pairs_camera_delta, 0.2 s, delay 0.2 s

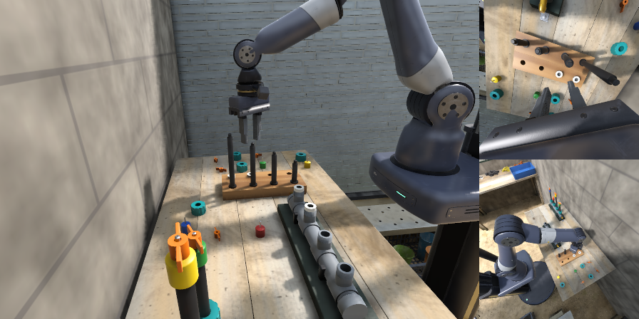R 32 -64 769, 5 92 38, -77 28 -57, 36. Base. Camera 401, -4 -92 -39

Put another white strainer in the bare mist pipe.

position x=+0 y=+68 z=+35 rotation rx=+0.3 ry=-0.1 rz=+0.2 | base forward=+0 left=+0 turn_left=+0.0
